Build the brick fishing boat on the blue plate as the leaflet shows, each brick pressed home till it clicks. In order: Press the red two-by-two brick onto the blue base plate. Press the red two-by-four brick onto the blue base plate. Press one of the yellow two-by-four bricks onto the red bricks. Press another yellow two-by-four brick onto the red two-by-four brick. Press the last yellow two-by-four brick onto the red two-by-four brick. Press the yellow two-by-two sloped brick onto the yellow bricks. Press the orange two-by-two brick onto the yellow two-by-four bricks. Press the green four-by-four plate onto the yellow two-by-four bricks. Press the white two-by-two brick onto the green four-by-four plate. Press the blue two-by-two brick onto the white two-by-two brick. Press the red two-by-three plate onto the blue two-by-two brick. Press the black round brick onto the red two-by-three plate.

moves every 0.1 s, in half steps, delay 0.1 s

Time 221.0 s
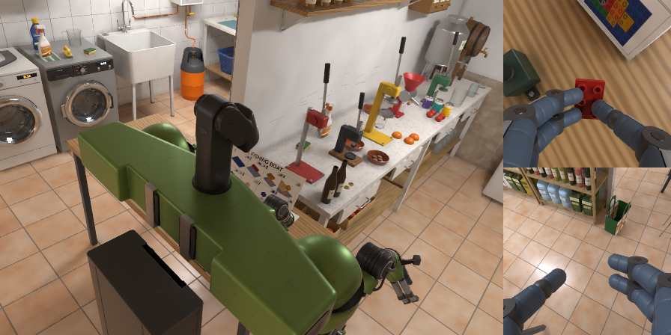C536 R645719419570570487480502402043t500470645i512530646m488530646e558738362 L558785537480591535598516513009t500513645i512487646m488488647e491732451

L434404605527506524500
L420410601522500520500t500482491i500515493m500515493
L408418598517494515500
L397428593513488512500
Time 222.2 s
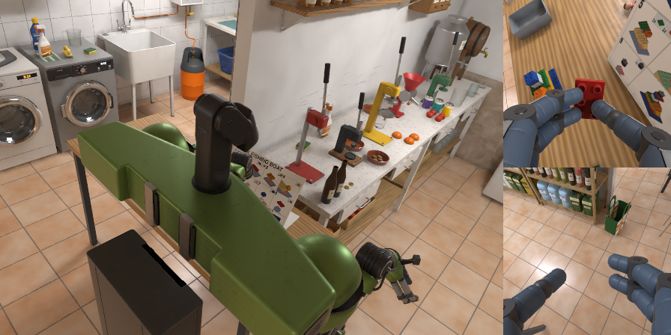C536 R645719419570570487480502402043t500470645i512530646m488530646e558738362 L503758580455578544589531534009t500513645i512487647m488487647e483726470

L350548519486470484500
L351554509483466477500
L353560501479462468500
L355560493478458457500
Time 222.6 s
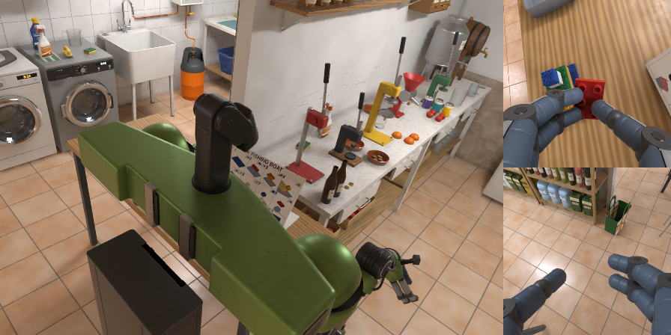C536 R645719419570570487480502402043t500470645i512530646m488530646e558738362 L478767584457586529584526547009t500513645i512487647m488487647e474725474

L360556488477452446500
L375550486478452443500
L398540486480454443500
L428536490485464453500
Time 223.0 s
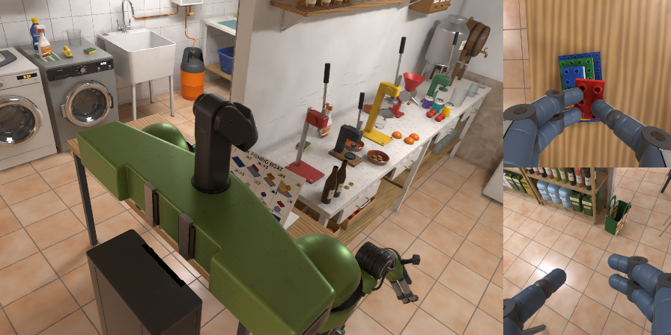C536 R644719419570570487480502402043t500470645i512530646m488530646e558738362 L455777582481598507574510567009t500513645i512487647m488487647e461722479

L458534493492474467500
L481532495497484481500
L493520496
L499512496
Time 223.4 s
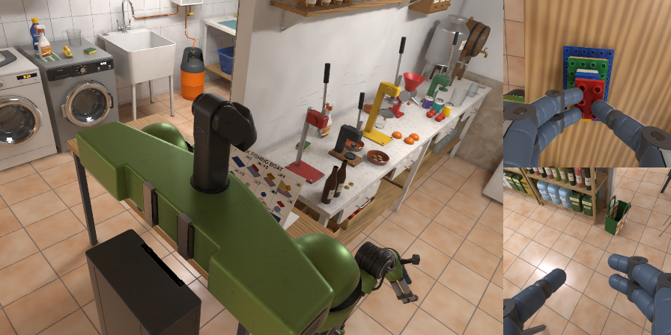C536 R644719419570570487480502402043t500470645i512530646m488530646e558738362 L448783581499600500564500577009t500513645i512487647m488487647e453719483

hold
hold
L499500498
hold
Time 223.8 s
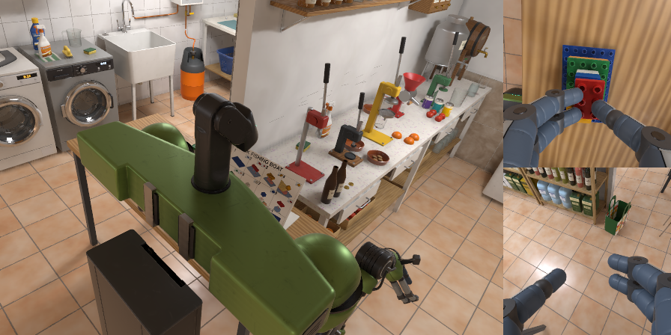C536 R645719419570570487480502402043t500470645i512530646m488530646e558738362 L448784581500600500564500577009t500513645i512487647m488487647e453719483

L501498498
hold
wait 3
L502496494
hold
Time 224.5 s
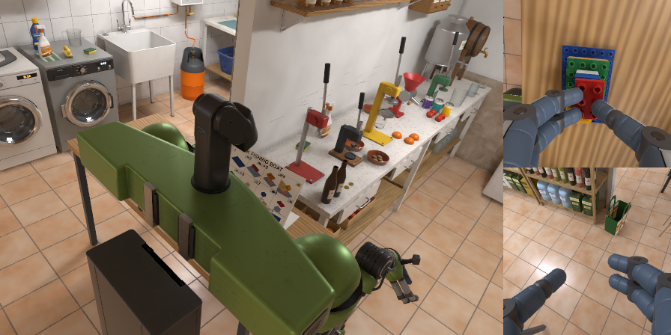C536 R645719419570570487480502402043t500470645i512530646m488530646e558738362 L448784581500600500564500577009t500513645i512487647m488487647e453719483

hold
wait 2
L500502494498502499500
L498508491496502499500
L498508493496502499500
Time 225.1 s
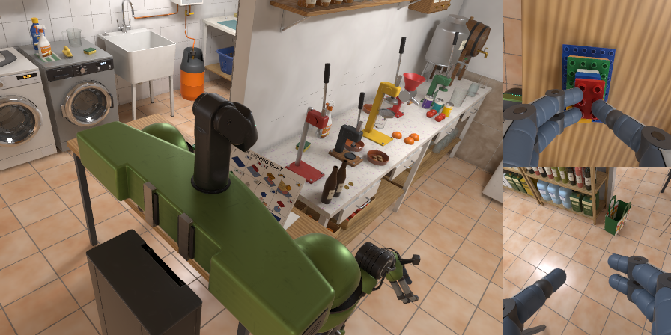C536 R645719419570570487480502402043t500470645i512530646m488530646e558738362 L449785581500600500564500577009t500513645i512487647m488487647e453719482

L499506496
hold
L501500496
L501502496
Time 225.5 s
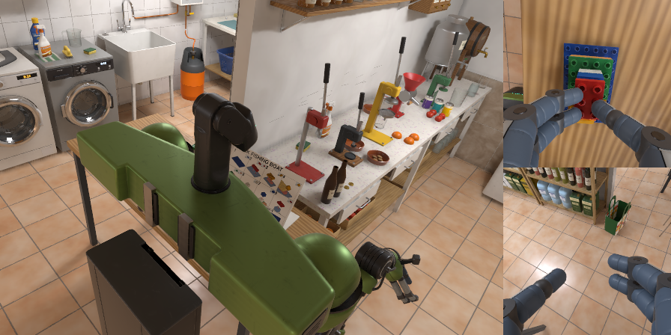C536 R645719419570570487480502402043t500470645i512530646m488530646e558738362 L448786580500600498565501576009t500513645i512487647m488487647e453718483

L501506496
L499518498499500498500
L498528499497500495500
L496536499495500495500
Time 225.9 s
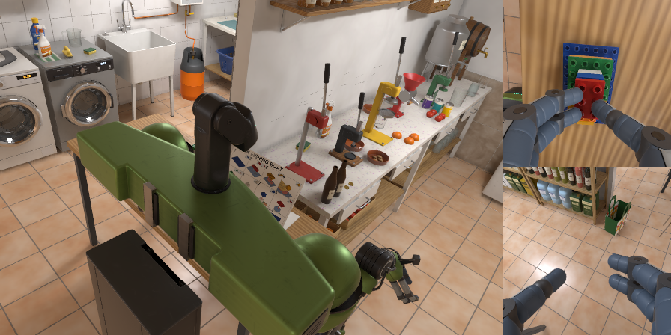C536 R645719419570570487480502402043t500470645i512530646m488530646e558738362 L449787580501600498565501576009t500513644i512487647m488487647e452718484

L496540499493500494500
L497542497
L499540496
L499530496498500499500
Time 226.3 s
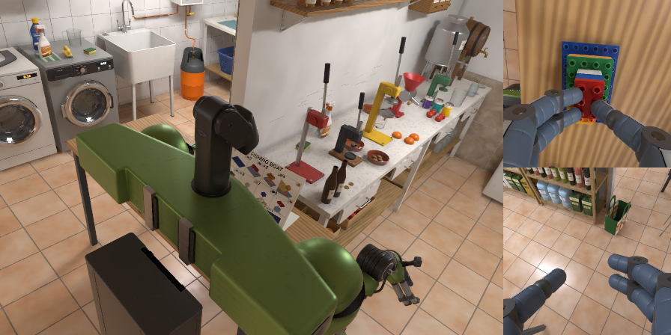C536 R645719418570570487480503402043t500470645i512530646m488530646e558738362 L448788581503600496565501576009t500513644i512487646m488487647e451713488

L499518496501500502500
L500508494503500505500
L500502494503500505500
L500500494
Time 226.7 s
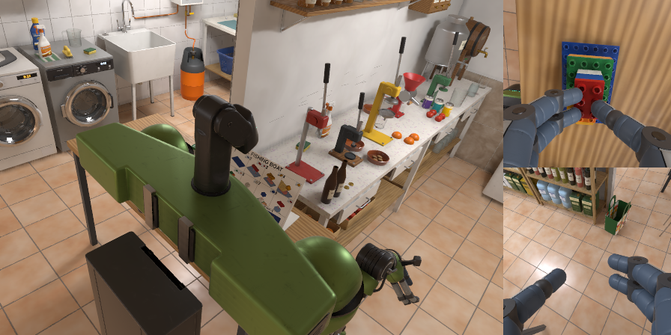C536 R645719419570570487480502402043t500470645i512530646m488530646e558738362 L448788581503600496565501576009t500513644i512487647m488487647e452716486

hold
hold
hold
hold
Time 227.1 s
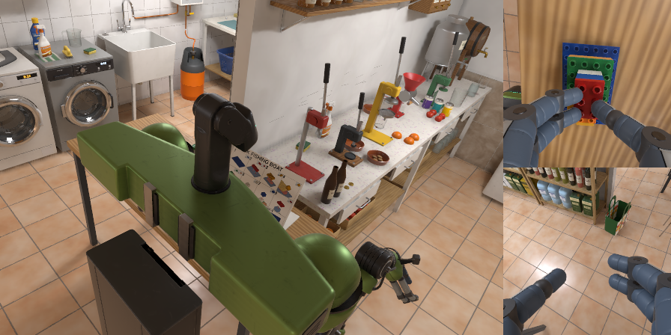C536 R645719420570570487480502402043t500470645i512530646m488530646e558738362 L449788581501600497565502576009t500513644i512487647m488487647e452717485

hold
L501498496t500483492i500514493m500514493
Lt500497497i500501497m500501497
L501496496t500514501i500486500m500486500
L501490498t500520501i500481500m500481500
L499468496504506501500t500520502i500482501m500481501
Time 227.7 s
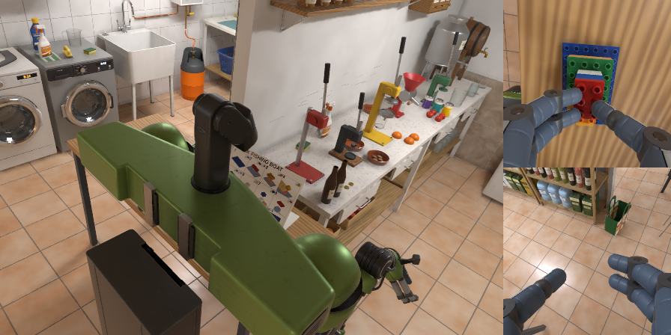C536 R645719419570570487480502402043t500470645i512530646m488530646e558738362 L449788580501600497564501576012t500514643i512485645m488485645e452717484

L503448490511512505500t500511501i500490500m500490500
L514454471529526514500
L529474445550536523500t500501500i500499500
L550496410561546528500
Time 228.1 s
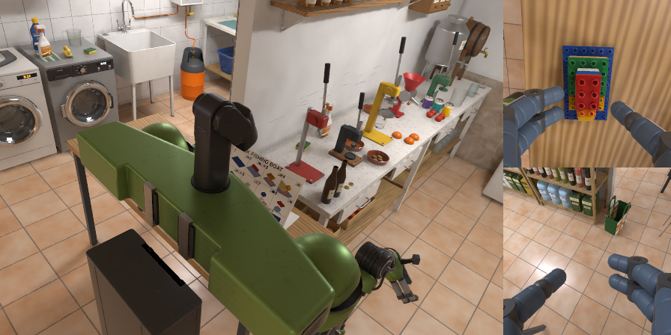C536 R645719420570570487480502402043t500470645i512530646m488530646e558738362 L449782580498600504569498572048t500533645i512468646m488468646e453722479

L568506381562552531500
L583514364553554526500
L589520358540552521500
L593524359525550515500
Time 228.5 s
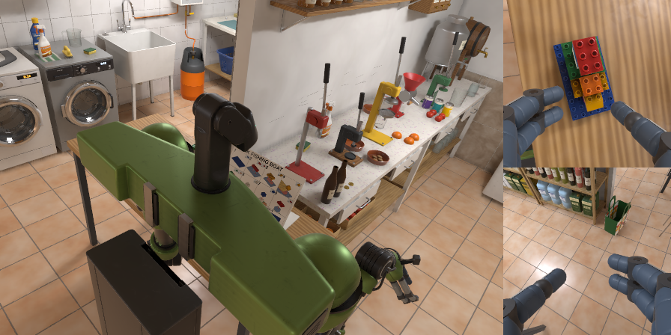C536 R645719419570570487480502402043t500470645i512530646m488530646e558738362 L459782564489591539587491548049t500533645i512468646m488468646e461738448

L594526361514550510500
L593526365502550507500
L594528369493550504500
L587532380485548502500
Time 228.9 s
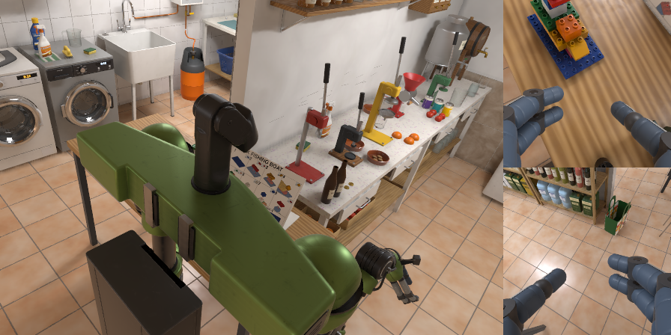C536 R645719419570570487480502402043t500470645i512530646m488530646e558738362 L474786541495586551598494519049t500533645i512468646m488468646e464741422

L577538394482544499500
L558542420483534495500
L539542446485522494500
L520530470489512493500
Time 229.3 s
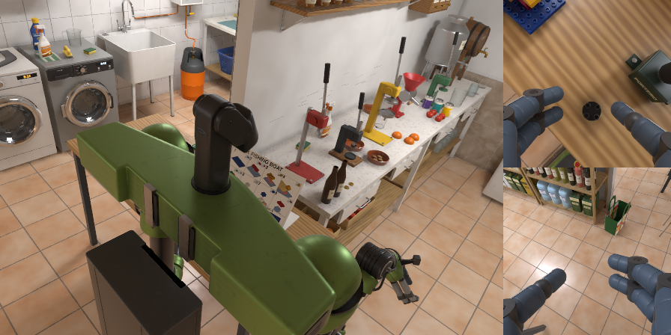C536 R645719419570570487480502402043t500470645i512530646m488530646e558738362 L488792522507590544600495494049t500533645i512468646m488468646e464740413

L508516486495506497500
hold
hold
hold
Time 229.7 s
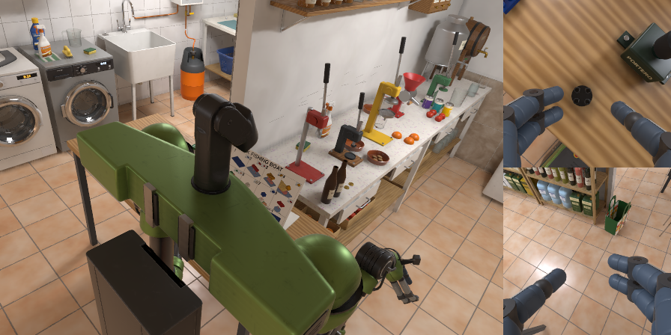C536 R645719419570570487480502402043t500470645i512530646m488530646e558738362 L491796519511591539599492489049t500533645i512468646m488468646e463740412

hold
hold
L498500499
hold
L498500499
L498500499
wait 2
L499504502487500503500t500497500i500502500m500502500
L500510506471500507500t500486497i500511498m500511498
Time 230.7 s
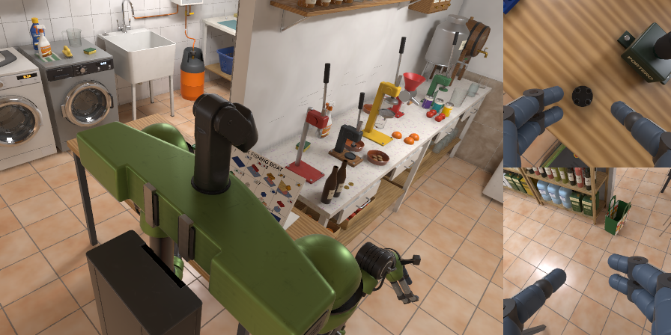C536 R645719419570570487480502402043t500470645i512530646m488530646e558738362 L491797519511591539599492489049t500533645i512468646m488468646e464740413

L502518515456500511500t500496500i500503500m500503500
L504526517446500515500t500485496i500513498m500513498
L502538517448500516500t500505501i500497501m500497501
L501548513458500512500i500497501
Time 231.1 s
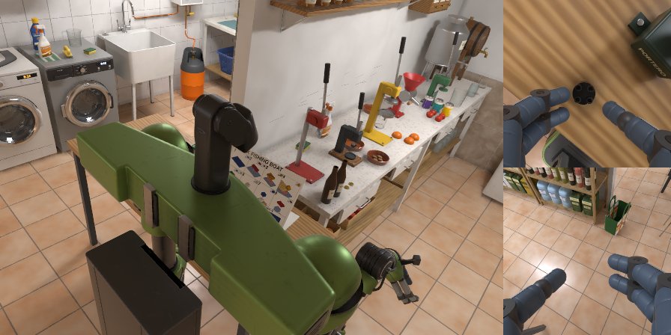C536 R645719419570570487480502402043t500470645i512530646m488530646e558738362 L491801521505599515600496491028t500522643i512477645m488477645e464741425

L500550506473500508500
L500546500
L499530496t500501501
L499516498
